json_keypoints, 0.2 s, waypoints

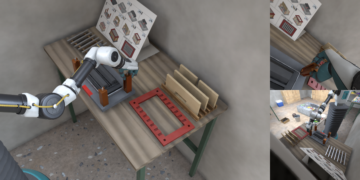R 516 -627 129, 0 -1 -100, 72 -70 0, 19, tips 15 28 124, 24 61 125, 6 62 125, -10 43 56, -22 42 51. Base. Camera -371 -807 1071, 65 11 -76, 17 -99 0
{"arm": {"points": [515.9, -625.8, 249.3, 501.6, -613.3, 129.2, 529.8, -640.5, 129.4], "thumb": [15.1, 27.6, 123.9], "index": [23.8, 61.4, 125.1], "middle": [6.3, 62.2, 125.2], "ring": [-9.9, 42.7, 55.7], "little": [-21.7, 41.6, 50.8]}, "base": [0.0, 0.0, 0.000]}

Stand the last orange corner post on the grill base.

{"arm": {"points": [516.1, -626.7, 250.4, 506.9, -618.6, 130.4, 524.6, -635.8, 130.4], "thumb": [17.6, 43.8, 119.4], "index": [22.3, 53.0, 122.3], "middle": [5.4, 55.3, 122.1], "ring": [-10.2, 42.1, 55.9], "little": [-21.1, 41.1, 51.7]}, "base": [0.1, -0.2, 0.000]}
